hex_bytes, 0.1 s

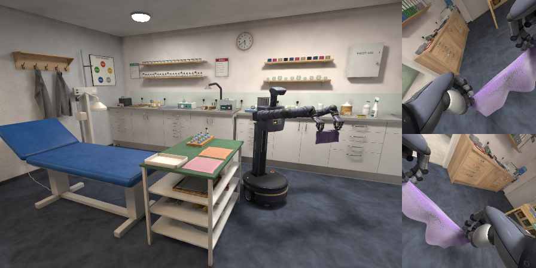R 1130 453 1933, 1 100 -2, 38 -2 -92, 0, tips 16 47 121, 25 56 125, 1 52 124, -10 43 56, -22 42 51. L 1324 453 1981, 0 100 -2, -9 2 100, 0, tips 15 -43 122, 23 -58 125, 5 -54 123, -10 -42 56, -22 -42 51. Base. Camera 625, 0 24 97, 100 1 0

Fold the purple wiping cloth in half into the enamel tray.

800800800800800800FFF800800800800800800800800800800800800800800800800800800800800800FFB8008008007FC80F80380080080080080080080080080092B7F872F
